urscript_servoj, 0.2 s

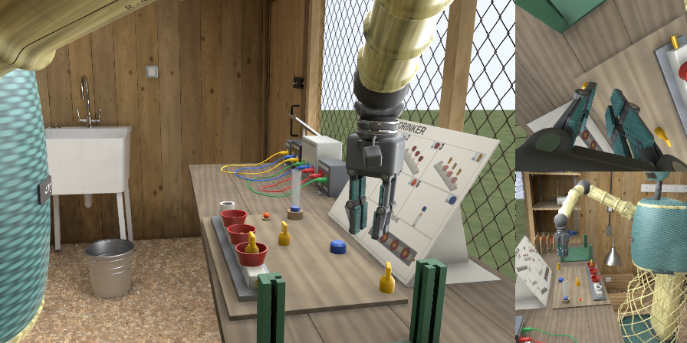R joints 118 21 59 104 113 66 26, 695 25 130, -1 0 -100, -70 72 1, 26. Torso joints 659. Base. Camera 368 -652 374, 19 96 -21, 98 -19 1
servoj([2.0599, 0.3725, 1.0271, 1.8122, 1.9746, 1.1552, 0.4538])
rq_move(195)
set_torso([0.659])
set_base([0.000, 0.000, 0.0000])

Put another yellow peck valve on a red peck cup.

servoj([2.0131, 0.3875, 1.0620, 1.7581, 1.9448, 1.1948, 0.0991])
